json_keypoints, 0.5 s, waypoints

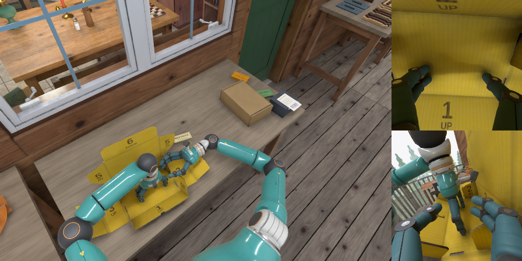R 516 -127 106, 4 100 -7, 96 -6 -26, 54, tips 0 -37 145, 12 35 146, -12 34 146. L 509 -44 19, 0 1 -100, -7 -100 -1, 98, tips 0 58 146, 12 -58 147, -12 -56 147. Base. Camera 75 113 1006, 47 -40 -79, -61 -79 4
{"right": {"points": [511.4, -246.4, 114.5, 480.4, -124.7, 115.2, 551.9, -128.9, 95.9], "thumb": [0.0, -36.8, 145.4], "index": [11.5, 35.2, 146.2], "middle": [-11.5, 33.6, 146.5]}, "left": {"points": [508.2, -45.2, 138.7, 504.6, -103.2, 18.3, 512.9, 14.5, 19.2], "thumb": [0.0, 58.0, 145.8], "index": [11.5, -57.9, 146.7], "middle": [-11.5, -56.4, 146.8]}, "base": [0.0, 0.0, 0.000]}

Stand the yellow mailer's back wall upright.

{"right": {"points": [507.6, -247.0, 103.9, 476.3, -124.8, 106.3, 550.8, -130.0, 84.7], "thumb": [0.0, -36.9, 144.8], "index": [11.5, 35.6, 146.3], "middle": [-11.5, 40.6, 146.5]}, "left": {"points": [510.2, -45.4, 126.2, 507.0, -99.6, 4.7, 513.9, 15.4, 7.9], "thumb": [0.0, 55.9, 146.8], "index": [11.5, -57.8, 146.8], "middle": [-11.5, -55.4, 147.8]}, "base": [0.1, 0.0, 0.000]}
